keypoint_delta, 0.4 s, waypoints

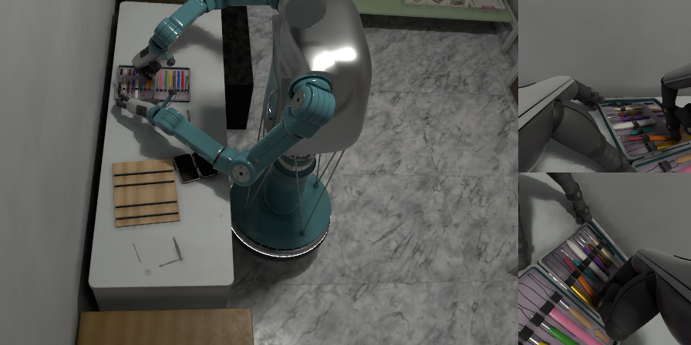R -211 1398 1348, 17 98 10, -98 18 -7, 0, tips 21 44 81, 18 44 123, 6 43 75. L -231 1398 1240, -10 57 81, 99 8 6, 96, tips 15 12 123, 21 -106 124, 4 -106 125. Base. Camera 1598, 10 82 57, 99 -13 0

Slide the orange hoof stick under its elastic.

R495501500499501500499500500t500500499i499505503m500500500 L500500500t500500501m500500500 B500500500
